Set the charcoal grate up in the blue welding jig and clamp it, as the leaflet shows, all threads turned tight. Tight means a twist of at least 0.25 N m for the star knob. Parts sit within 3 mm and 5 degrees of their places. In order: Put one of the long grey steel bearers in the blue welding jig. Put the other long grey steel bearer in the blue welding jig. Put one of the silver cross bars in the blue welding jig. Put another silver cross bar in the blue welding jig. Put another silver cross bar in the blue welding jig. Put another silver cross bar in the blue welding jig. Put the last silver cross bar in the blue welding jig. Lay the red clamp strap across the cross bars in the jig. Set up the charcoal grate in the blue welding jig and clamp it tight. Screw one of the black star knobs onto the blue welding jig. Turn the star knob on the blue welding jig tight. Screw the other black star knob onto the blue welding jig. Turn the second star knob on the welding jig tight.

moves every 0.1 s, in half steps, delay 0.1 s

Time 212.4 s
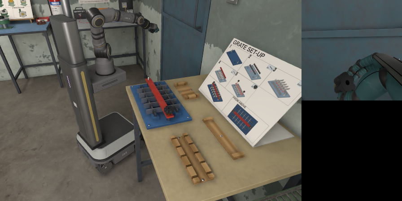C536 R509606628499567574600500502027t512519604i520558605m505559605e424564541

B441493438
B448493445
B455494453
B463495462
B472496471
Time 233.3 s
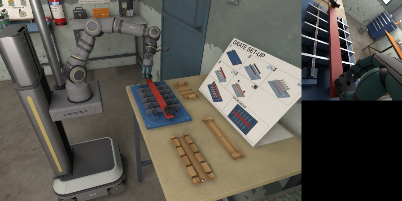C536 R502624479500600499459499409026t510520603i520557605m504559605e433570511

Ri500501500m500501500
Rt501498500i500502500m500502500
Rt502498500i500503500m500502500
Rt502497500i500503500m500503500
Rt504491500i500509500m501509500
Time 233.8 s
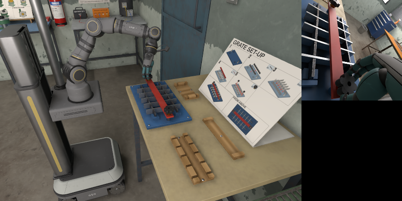C536 R502624479500600499458499409032t508516603i520560605m504562605e433570511

Rt505485500i500514500m501516499
Rt504485500i500514500m502515499
Rt502492501m501507500
hold
hold
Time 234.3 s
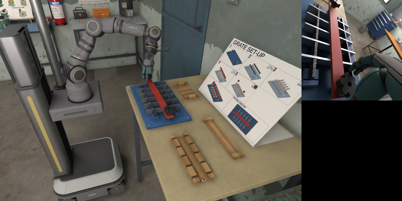C536 R503624479500600500458500409063t513501604i520576605m505578605e433570511

R500486500t500501500
R500462500
R493436496t500501500
R480414492
R455408486
R428414478
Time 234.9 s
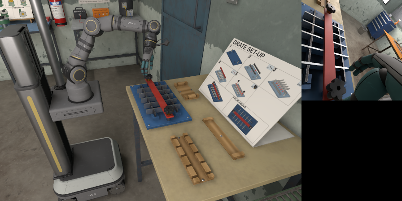C536 R501614479500600500458500409062t513502604i520576605m505577605e431568510

R408428470
R402438468
R412448472
R430458476
R454472485
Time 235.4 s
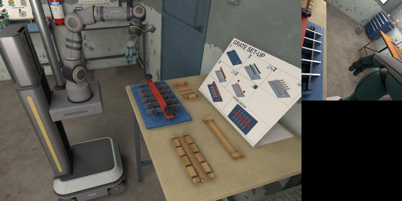C536 R482597473501600500458500409062t513502604i520576605m505577605e413559495

R477486493
hold
hold
hold
hold
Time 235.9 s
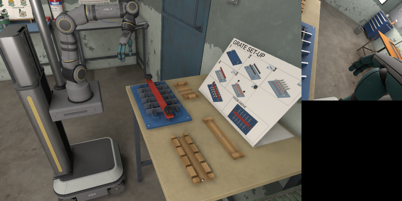C536 R476593471500600500458500409062t513502604i520576605m505577605e408558488

hold
hold
hold
hold
hold
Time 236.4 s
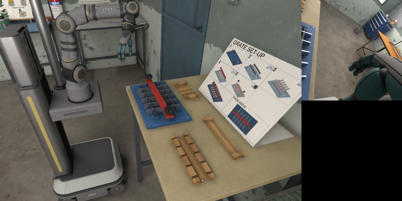C536 R476594471500600500458500409062t513502604i520576605m505577605e408558488

done
